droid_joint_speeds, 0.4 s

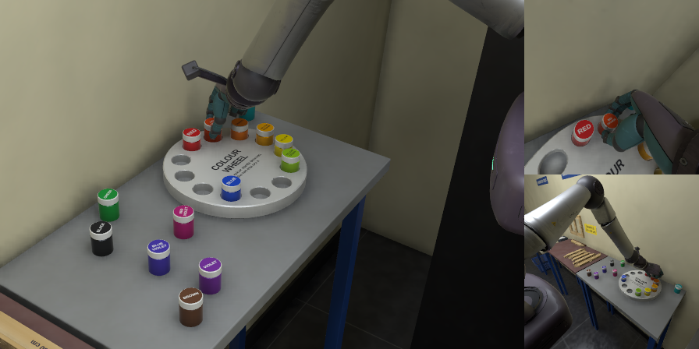R joints -4 71 -17 84 75 -21 -6, 668 -169 916, 31 -3 -95, 40 -90 15, 28, tips 15 26 124, 24 69 125, 7 68 125, -10 42 56, -22 42 51. Torso joints 861. Camera 165 907 1612, 29 -78 -56, -92 -38 5

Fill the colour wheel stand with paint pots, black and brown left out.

[0.00, 0.01, 0.00, 0.00, -0.02, -0.01, 0.02, 0.87, 0.000, 0.000, 0.000, 0.000, 0.000, 0.000, 0.000, 0.000, 0.000, 0.000, 0.000, 0.000, 0.000, 0.000, 0.000, 0.000]
